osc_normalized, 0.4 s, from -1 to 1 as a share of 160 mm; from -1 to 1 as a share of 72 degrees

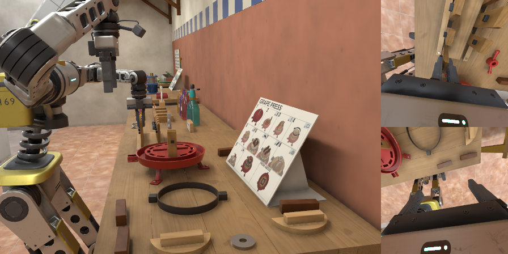R 260 -270 372, 0 0 -100, 0 -100 0, 110. L 318 324 143, 0 0 -100, 100 1 0, 11. Base. Camera 349 -1135 445, 13 97 -22, 99 -14 -3

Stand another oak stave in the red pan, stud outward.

[0.000, 0.000, 0.000, 0.000, 0.000, 0.000, -1.00, 0.376, -0.167, 0.282, 0.000, -0.003, 0.237, 1.00, 0.000, 0.000, 0.000]
